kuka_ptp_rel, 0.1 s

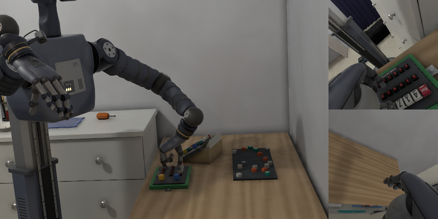R joints 36 101 -15 117 -87 71 -155, 435 -429 441, 0 0 -100, 100 0 0, 96, tips 15 -12 123, 21 106 124, 4 106 125, -13 107 122, -28 104 102. L joints 23 61 -51 105 86 -95 -119, 295 317 52, 1 6 -100, 91 42 3, 19, tips 14 -22 124, 15 -69 125, 6 -43 74, -10 -40 66, -21 -39 59. Torso joints 793. Base. Camera 1296 -1281 675, -53 83 -21, 85 52 -7

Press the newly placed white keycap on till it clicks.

R: PTP_REL {A1 -0.05, A2 -0.06, A3 0.00, A4 -0.02, A5 -0.06, A6 -0.01, A7 0.00}
L: PTP_REL {A1 0.00, A2 1.53, A3 1.87, A4 -1.88, A5 2.73, A6 0.92, A7 0.82}
L: GRIP(13.0)
L: SET_thumb({thumb_x 0.6, thumb_y -2.2, thumb_z 0.4})
